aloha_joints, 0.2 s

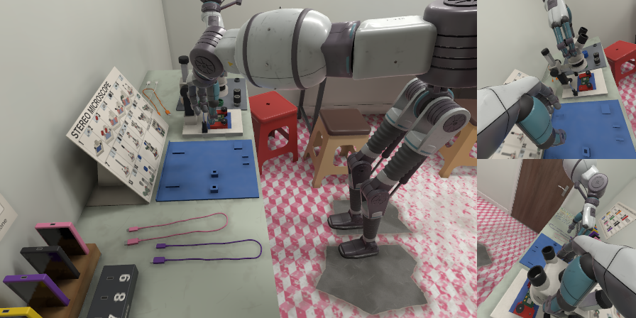R joints 103 33 -101 80 121 -54 -54, 751 -34 1060, 2 -1 -100, 2 100 -1, 90, tips 22 4 154, 33 114 155, 9 115 155. L joints 98 49 -97 81 111 -48 -38, 787 237 1024, 0 0 -100, -50 87 0, 47, tips 21 -24 153, 34 -92 155, 9 -92 154. Torso joints 546. Base. Camera 718 980 1478, -3 -76 -65, -100 4 -1
[1.709, 0.857, -1.700, 1.416, 1.942, -0.835, -0.663, 0.40, 0.021, -0.024, 0.153, 0.034, -0.092, 0.155, 0.009, -0.092, 0.154, 1.795, 0.576, -1.757, 1.404, 2.107, -0.944, -0.935, 0.75, 0.022, 0.004, 0.154, 0.033, 0.114, 0.155, 0.009, 0.115, 0.155, 0.546, 0.000, 0.000, 0.000]

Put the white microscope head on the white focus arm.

[1.711, 0.860, -1.701, 1.421, 1.940, -0.833, -0.660, 0.40, 0.021, -0.024, 0.153, 0.034, -0.093, 0.155, 0.009, -0.092, 0.154, 1.790, 0.575, -1.767, 1.406, 2.108, -0.930, -0.940, 0.63, 0.024, 0.039, 0.151, 0.033, 0.096, 0.155, 0.008, 0.099, 0.153, 0.546, 0.000, 0.000, 0.000]
